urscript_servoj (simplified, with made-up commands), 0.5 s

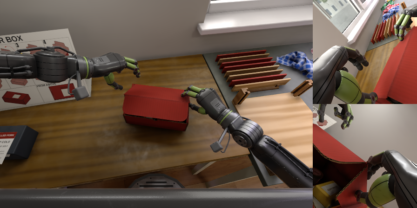R joints -9 47 -23 124 39 -6 -2, 416 -120 933, 58 48 -65, 50 42 76, 31, tips 14 23 124, 24 70 126, 6 68 125, -10 40 65, -21 40 58. L joints 118 54 -137 123 29 -6 67, 443 97 1013, 21 -32 -92, -53 76 -38, 57, tips 14 -10 124, 24 -83 125, 6 -83 125, -10 -41 65, -22 -39 59. Torso joints 453. Base. Head 0 57. Camera 91 1 1408, 54 0 -84, 0 -100 0
right: servoj([-0.1539, 0.8218, -0.4023, 2.1729, 0.6767, -0.0969, -0.0265])
right: rq_move(173)
right: set_thumb([0.014, 0.023, 0.124])
right: set_index([0.024, 0.070, 0.126])
right: set_middle([0.006, 0.068, 0.125])
right: set_ring([-0.010, 0.040, 0.065])
right: set_little([-0.021, 0.040, 0.058])
left: servoj([2.0603, 0.9406, -2.3835, 2.1517, 0.4975, -0.1059, 1.1666])
left: rq_move(103)
left: set_thumb([0.014, -0.010, 0.124])
left: set_index([0.024, -0.083, 0.125])
left: set_middle([0.006, -0.083, 0.125])
left: set_ring([-0.010, -0.041, 0.065])
left: set_little([-0.022, -0.039, 0.059])
set_torso([0.453])
set_base([0.000, 0.000, 0.0000])
set_head([-0.0017, 0.9988])

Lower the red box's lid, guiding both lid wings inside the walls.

right: servoj([-0.1523, 0.8209, -0.4044, 2.1707, 0.6765, -0.0960, -0.0272])
right: rq_move(177)
right: set_thumb([0.015, 0.024, 0.124])
right: set_index([0.024, 0.068, 0.125])
right: set_little([-0.021, 0.040, 0.057])
left: servoj([2.1602, 0.5541, -2.3051, 2.1921, 0.9039, -0.4918, 1.2966])
left: set_index([0.024, -0.083, 0.126])
left: set_ring([-0.010, -0.040, 0.066])
left: set_little([-0.021, -0.039, 0.059])
